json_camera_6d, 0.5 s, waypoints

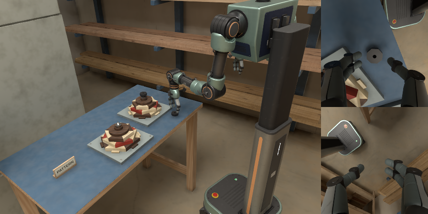R 557 -261 1792, 5 86 50, -12 -49 86, 48, tips 0 -33 146, 12 32 147, -12 32 147. L 95 8 1631, 6 86 50, 36 45 -82, 59, tips 0 39 146, 12 -37 147, -12 -37 146. Base. Camera 883, -6 -86 -50
{"right": {"position": [0.557, -0.261, 1.792], "rotation": [-0.992, 0.102, -0.077, -0.118, -0.493, 0.862], "gripper": 0.048, "thumb": [0.000, -0.033, 0.146], "index": [0.012, 0.032, 0.147], "middle": [-0.012, 0.032, 0.147]}, "left": {"position": [0.095, 0.008, 1.631], "rotation": [0.929, -0.232, 0.287, 0.364, 0.448, -0.817], "gripper": 0.059, "thumb": [0.000, 0.039, 0.146], "index": [0.012, -0.037, 0.147], "middle": [-0.012, -0.037, 0.146]}, "base": [0.000, 0.000, 0.000]}

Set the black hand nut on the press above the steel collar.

{"right": {"position": [0.557, -0.261, 1.792], "rotation": [-0.990, 0.110, -0.083, -0.127, -0.496, 0.859], "gripper": 0.047, "thumb": [0.000, -0.032, 0.146], "index": [0.012, 0.032, 0.147], "middle": [-0.012, 0.032, 0.147]}, "left": {"position": [0.095, 0.037, 1.647], "rotation": [0.931, -0.224, 0.289, 0.362, 0.448, -0.818], "gripper": 0.048, "thumb": [0.000, 0.032, 0.146], "index": [0.012, -0.031, 0.147], "middle": [-0.012, -0.032, 0.147]}, "base": [0.000, -0.001, 0.000]}
